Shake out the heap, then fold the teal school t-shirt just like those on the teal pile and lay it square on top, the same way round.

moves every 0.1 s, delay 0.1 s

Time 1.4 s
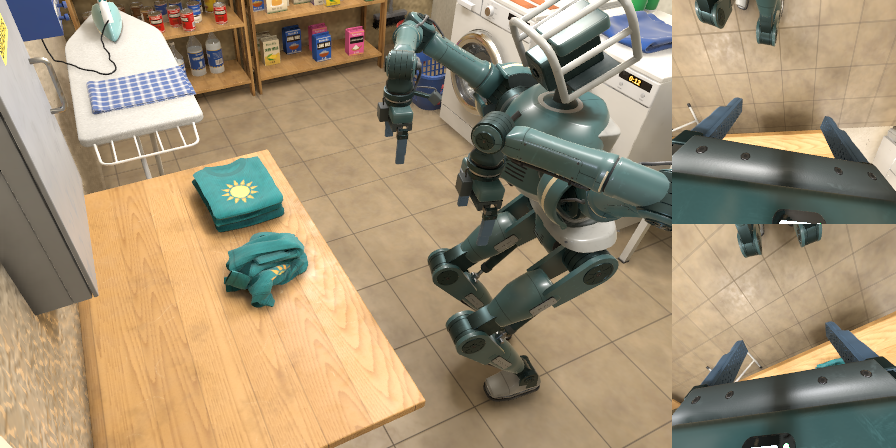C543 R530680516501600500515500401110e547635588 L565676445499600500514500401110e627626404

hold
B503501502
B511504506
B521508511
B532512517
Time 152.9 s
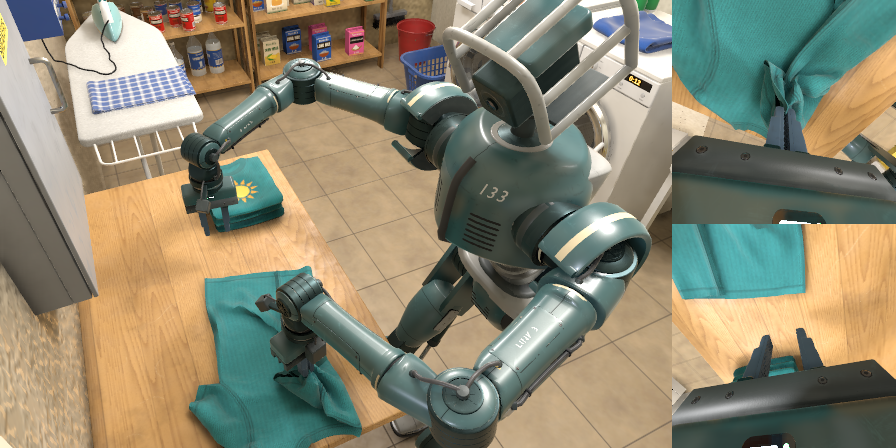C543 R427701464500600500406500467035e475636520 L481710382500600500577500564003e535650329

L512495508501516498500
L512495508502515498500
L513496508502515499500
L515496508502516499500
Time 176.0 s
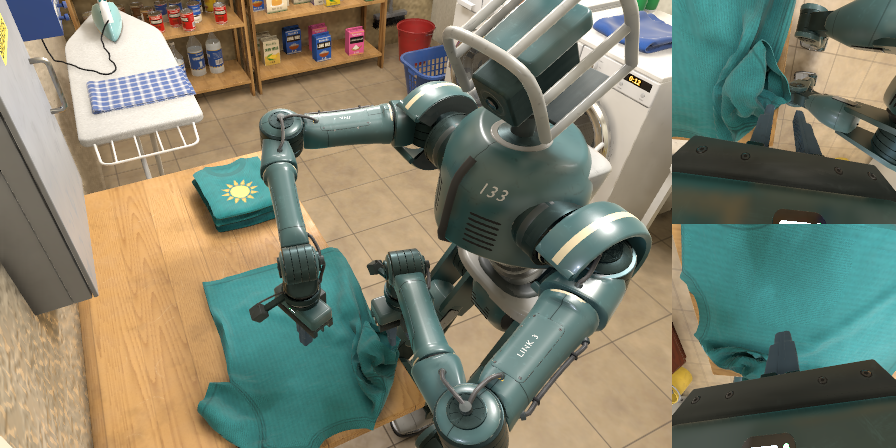C543 R481712395501600500432501574000e467639469 L527716403503600501594496535027e539656327

R498506470499512501500 L501506506499502503500
R498509471499512500500 L500506503
R499511471500512500500 L500506501
R499513474500512500500 L500507501
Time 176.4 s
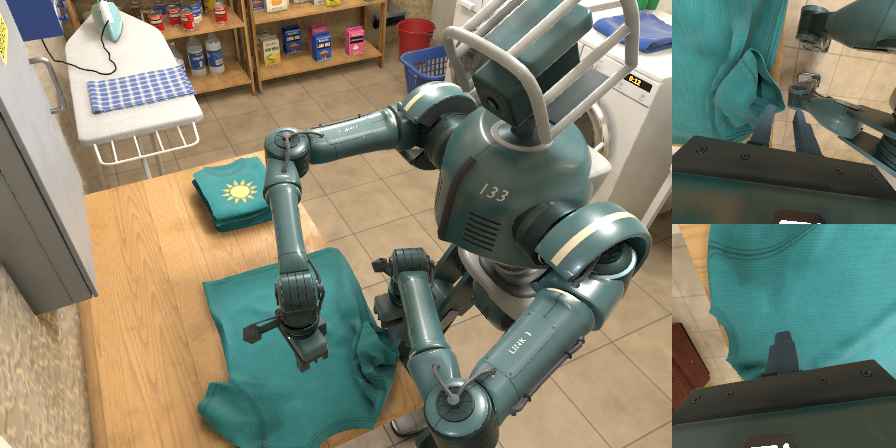C543 R480716381500600500450500586000e472643453 L527719405500600500595500533027e537659330

R499515478500512500500 L500507501
R499515484500512500500 L500507501
R499513489499511501500 L500507500
R500512494499507501500 L500507500
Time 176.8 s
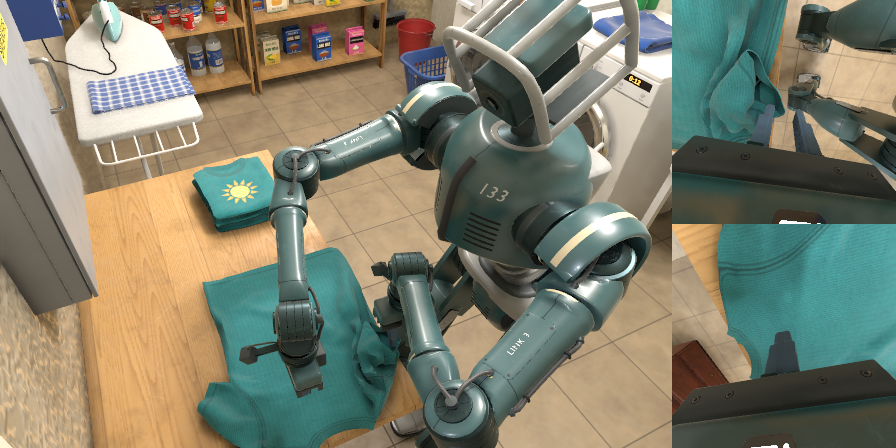C543 R479722373500600500465500594000e476647446 L527722406500600500595500533027e537661331

R500511498 L500507500
R500511500 L500507500
R500511500 L500507500
R500510500 L500507500
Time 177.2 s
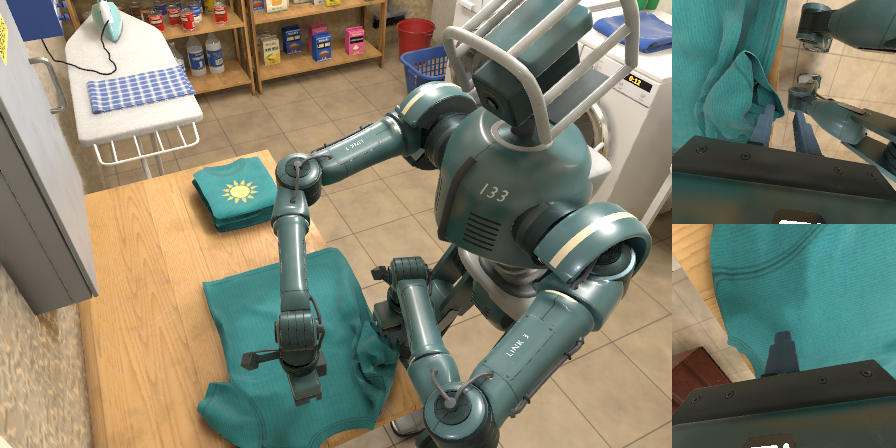C543 R480726373500600500468500595000e477649445 L527725406500600500595500533027e537662331

R500509500 L500507500
R500506501 L500505500
hold
hold
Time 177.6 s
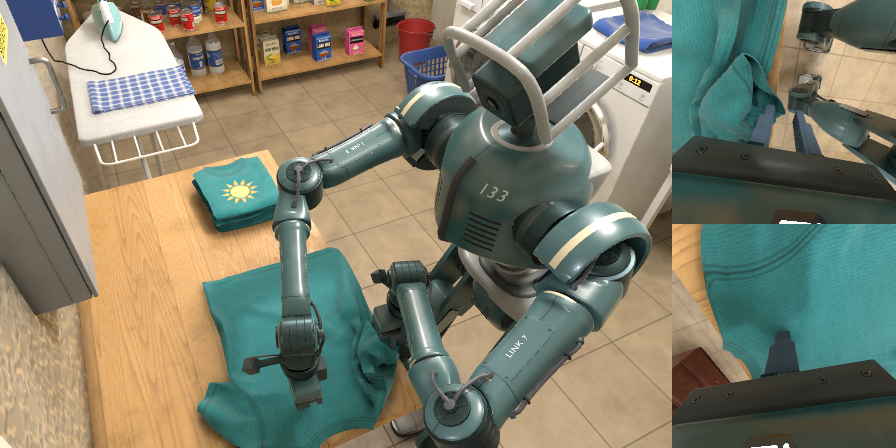C543 R480729373500600500467500594000e477651445 L527727406500600500594500533027e538663331

hold
R500501499 L498501500500500500493
R499502499 L497501499500500500488
R500503500 L496502499
R500503500 L497502499500500499493
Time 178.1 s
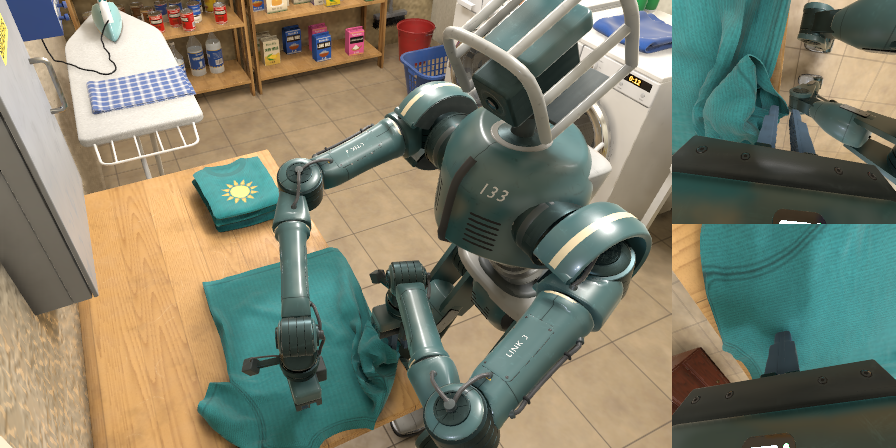C543 R479730373500600500467500595000e478652445 L526727405500600500595500533015e538663331

R500503500 L498502499
R500503500
L500502499500500500500
L500502499500500500495
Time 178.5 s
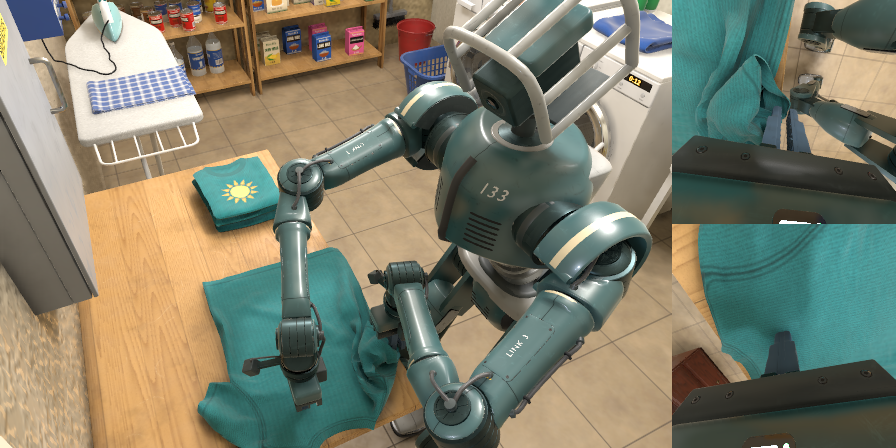C543 R479730373500600500467500595000e478652445 L525727405500600500595500533009e538663331

L500502499500500500495
hold
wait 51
R498503499 L502501499501501499500
R495503498 L504500499501502498500
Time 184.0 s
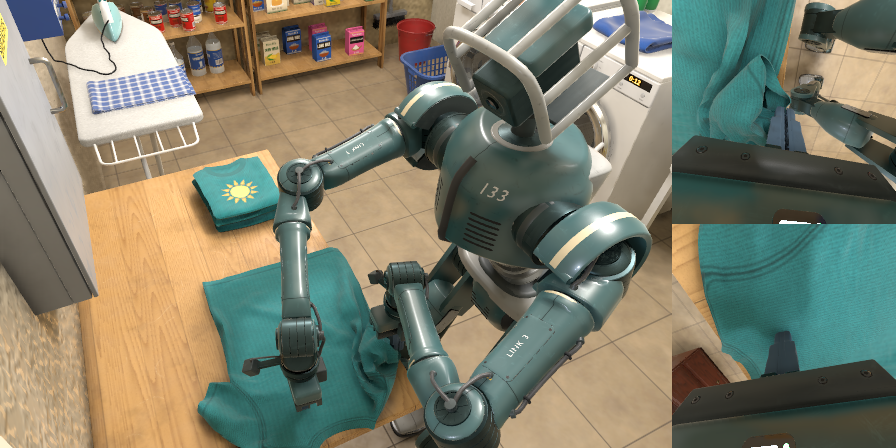C543 R479730373500600500467500595000e478652445 L525727405500600500595500532002e538663331

R494503498 L505500498501503497500
R494503498 L505499498501503497500
R494503498 L505499498501503498500
R493503498 L505498499501503498500
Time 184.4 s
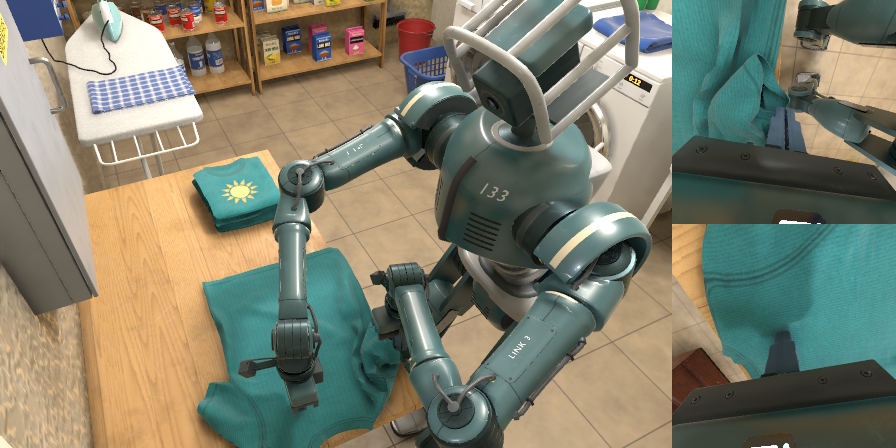C543 R478730372500600500467500594000e478652444 L527727405503600502596497528002e539662330

R493503498 L505498499502503497500
R493503498 L504498499502503498500
R493503498 L504498498501503498500
R494503499 L505498498501503498500
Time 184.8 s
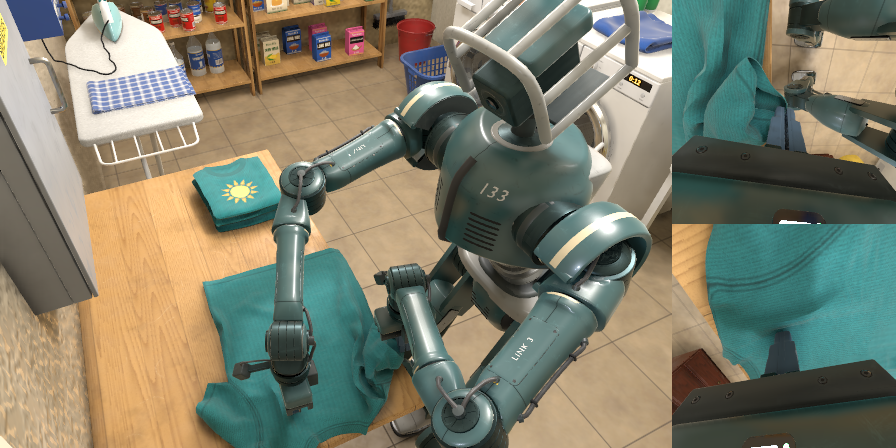C543 R475730371500600500467500595000e479653443 L530726404506600504597493524002e540662328

R494503499 L504498499501503498500
R494503498 L504499499501503498500
R493503498 L504499499501503498500
R493503498 L505498498502503497500
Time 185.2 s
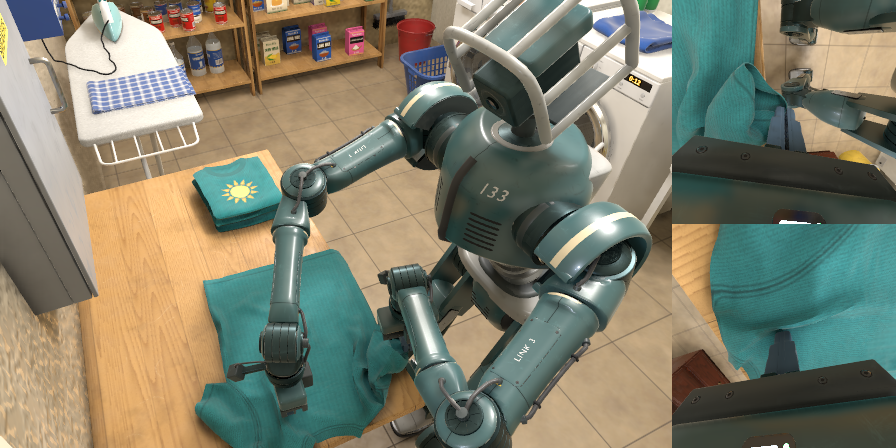C543 R473730370500600499467500594000e480653442 L531725404509599504598490519002e541661327

R494503499 L505498498502503497500
R494503499 L504498499
L503499500500501499500
hold
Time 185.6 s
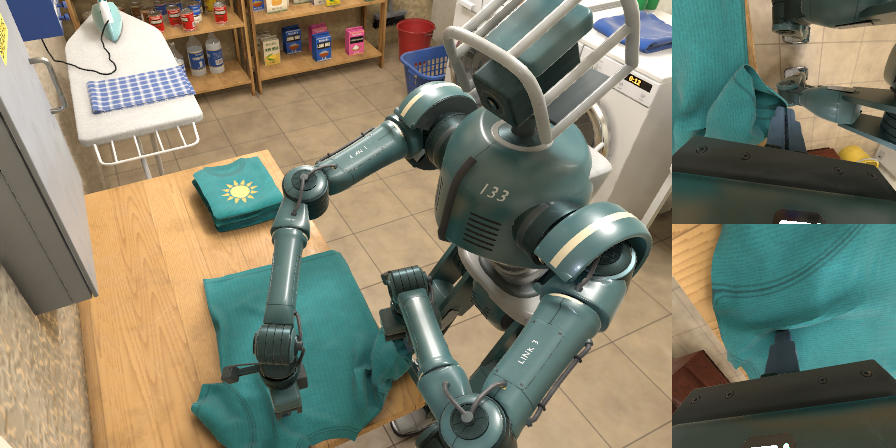C543 R471730369500600499467500594000e480653441 L533725403512599506598487516002e542661326

hold
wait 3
R497503500 L500500500501501500500
R496503499 L501500500501501499500
R495503498 L502500499
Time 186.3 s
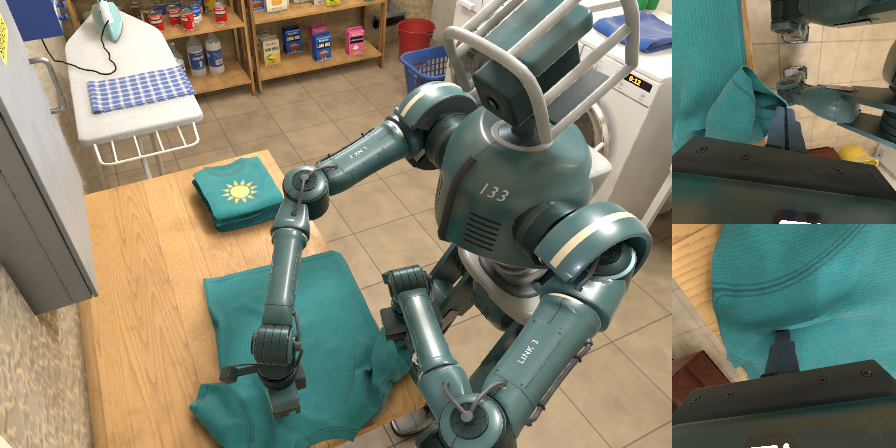C543 R470730369500600499467500595000e481653440 L534724403513599506598486515002e542661326

R495503498 L502500499500501499500
R495503499 L502500500
R495503499 L502500500
R494503499 L502501500501501499500
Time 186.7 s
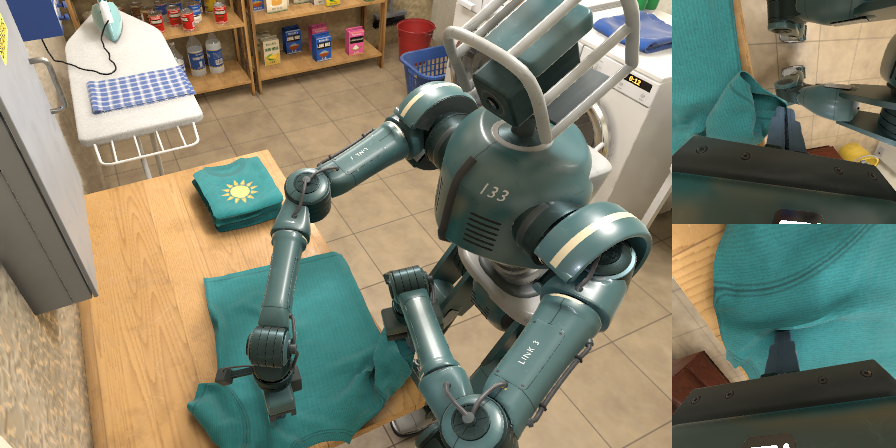C543 R468730368500600499467500594000e482654439 L535724403514599506598485514002e542661326

R494503499 L502501500
R494503499 L502500500
R494503499500500500500 L502500500500501499500
R494503498 L502500500
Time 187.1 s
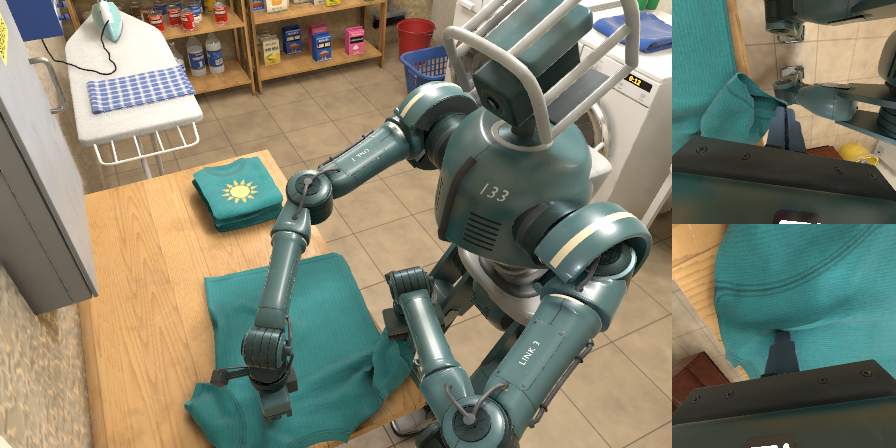C543 R467730368500600500467500594000e482654438 L536724403515599507598484513002e542661326

R495503498 L502500500501501499500
R496503499
hold
hold
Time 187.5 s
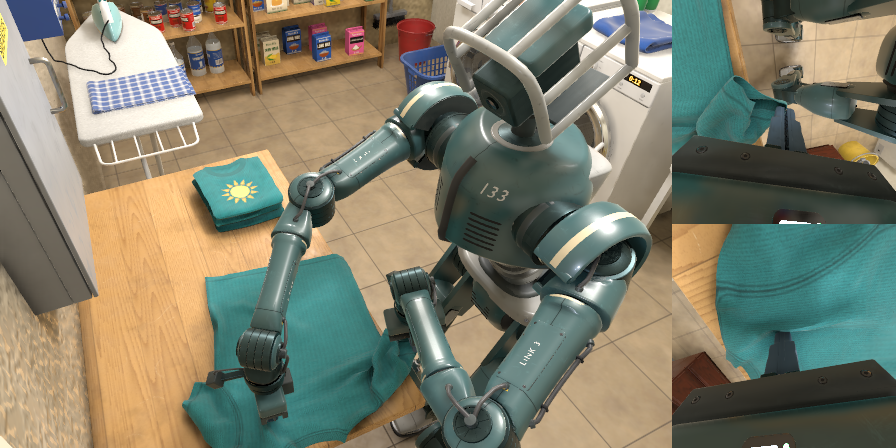C543 R465730367500600500467500594000e483654437 L536724403516598507598483512002e543661325

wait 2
L501500497500502500500
L501500493501504500500
L501500491501504500500
L502500492501504500500
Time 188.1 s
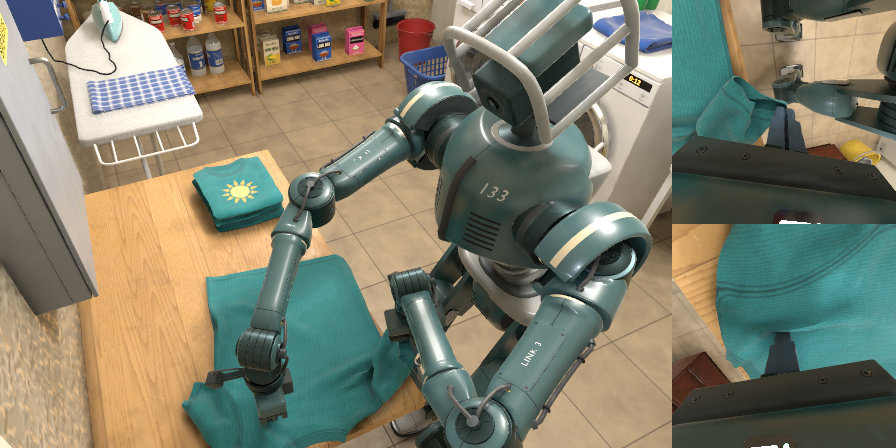C543 R465730367500600499467501595000e483654437 L536724402516598507598484509002e544661324

L502500492501505500500
L502501492501505500500
L502501492501504500500
L502500492501504500500
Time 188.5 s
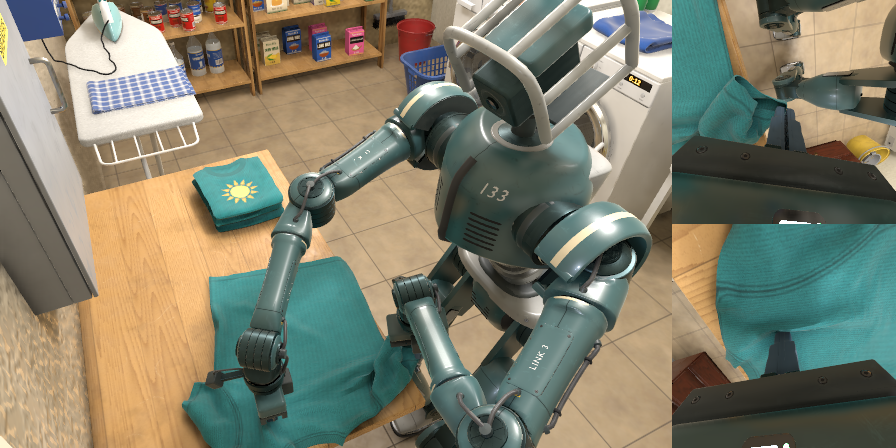C543 R465730367500600499467500595000e483654437 L537725398516598508599484502002e547660321

L502500491500504500500
L502500491500505500500
L501500492501505500500
L501500492501504500500
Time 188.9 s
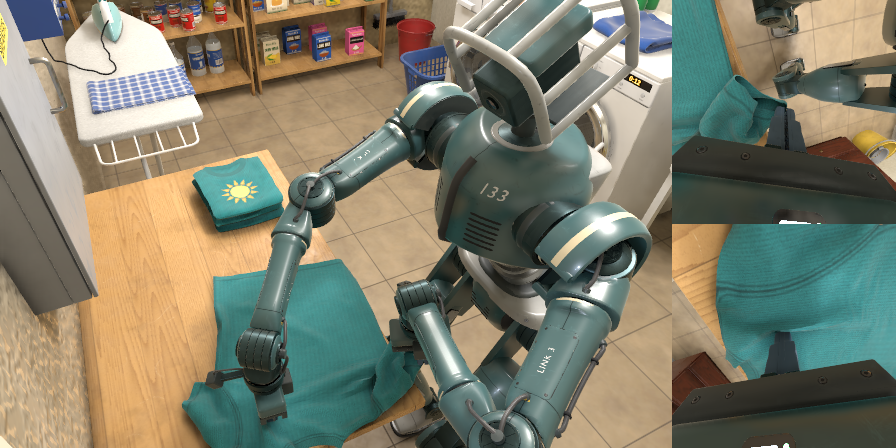C543 R465730367500600499467501595000e483654437 L538724394516598507599484495002e550658318

L502500492501504500500
L502500492501504500500
L501500495
L500500498500501500500
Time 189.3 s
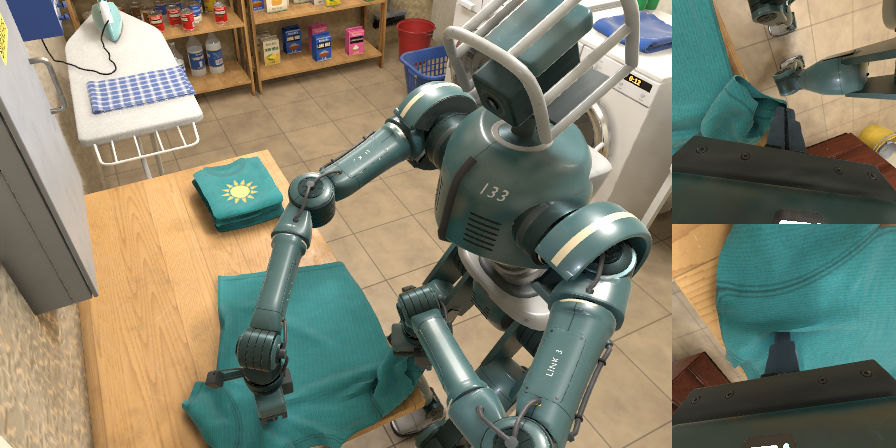C543 R465730367500600499467501595000e483654437 L539724391516598508598485489002e553657316

hold
hold
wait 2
R500503501500499500500 L499501505500498500500
R500503502 L498501509499497500500e489500507
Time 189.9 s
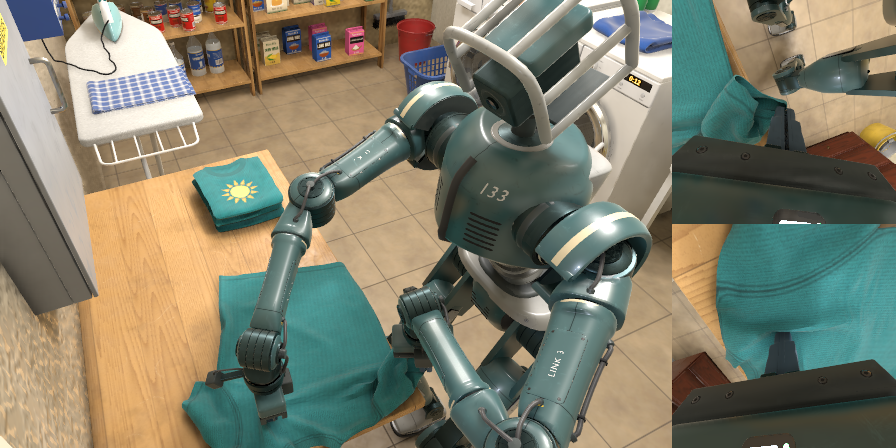C543 R465730367500600499467501594000e483654437 L539724391516598507598485489002e553657316

R501503502501498500500 L497500511499496499500
R501503502501498500500 L497500512500496499500
R502503502500498500500 L497500512500496500500
R502503502500498500500 L496500511499496500500
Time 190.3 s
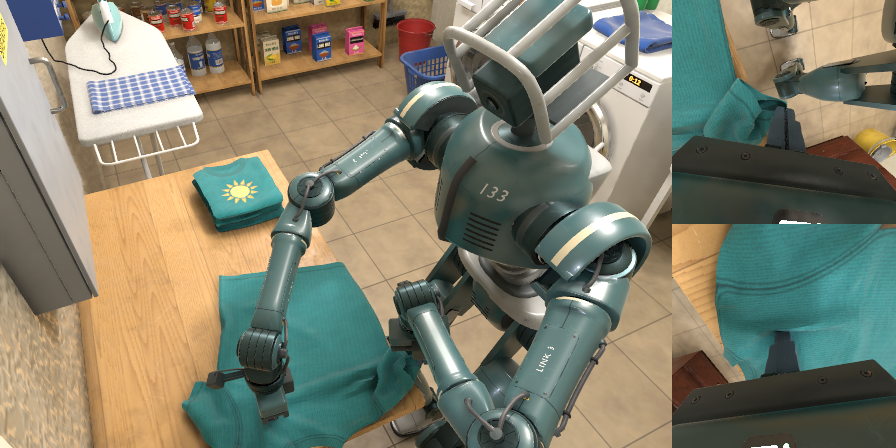C543 R465730367500600500465500594000e483654437 L538725396516598508599484495002e549658319

R502503503500498500500 L495500511499496500500
R502503502500498500500 L495500511499496499500
R502503502501498500500 L496500511500497499500
R502503502501498500500 L496500511500497500500
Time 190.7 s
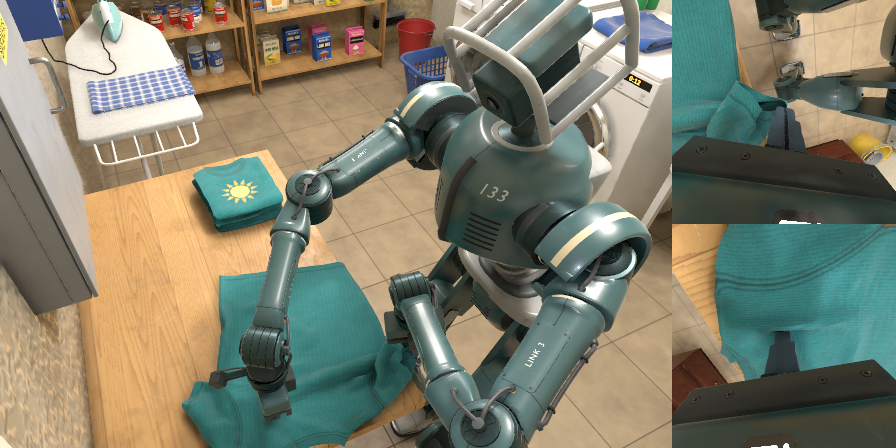C543 R466730368500600499462501593000e482654439 L536724401516598507599484501002e544660323

R503503502500498500500 L495501510499495500500
R503503502500498500500 L494500511499495500500
R502503503500498499500 L494500511499495500500
R502503503501498499500 L494501511499494499500
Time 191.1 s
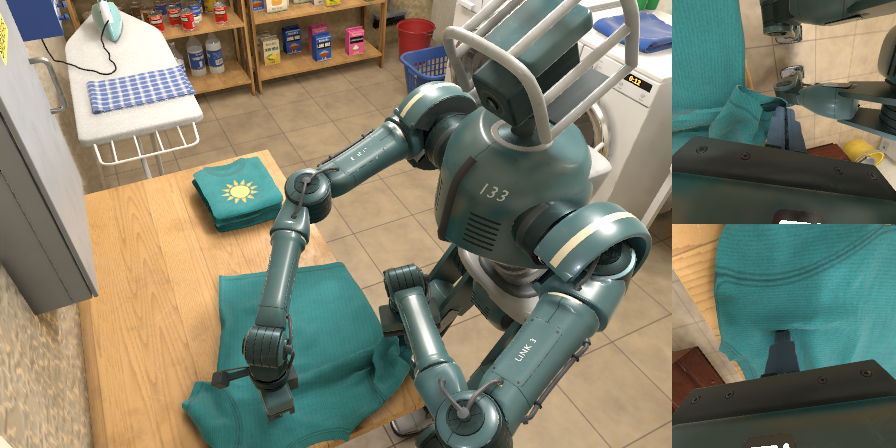C543 R467730368500600499459501591000e481654440 L533724406516599507598484509002e540661328

R502503502501498500500 L494501510499494499500
R502503502500498500500 L494501510499495500500
R503503502500498500500 L494501510500495500500
R503503503 L493501510500494500500
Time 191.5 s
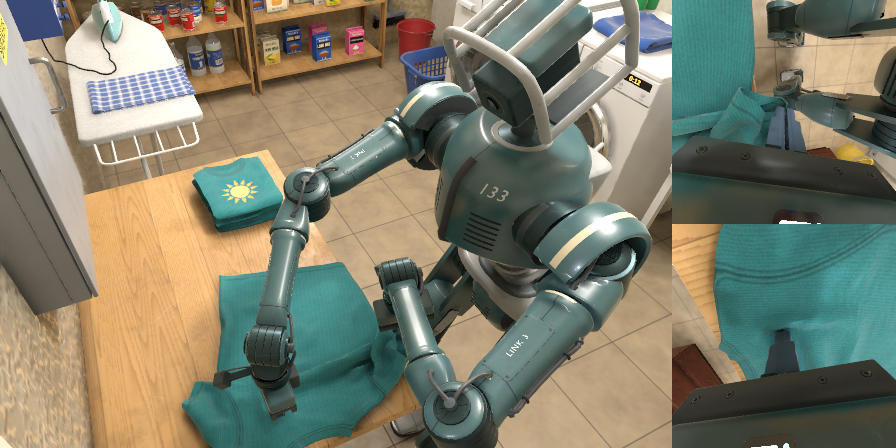C543 R468730369500600499457501590000e481654440 L531725410516598507597483516002e537662331

R503503502501498500500 L493500510499494499500
R503503502 L493500510499495499500
R503503502500498499500 L493501511499495500500
R503503503500498499500 L493501510499494500500
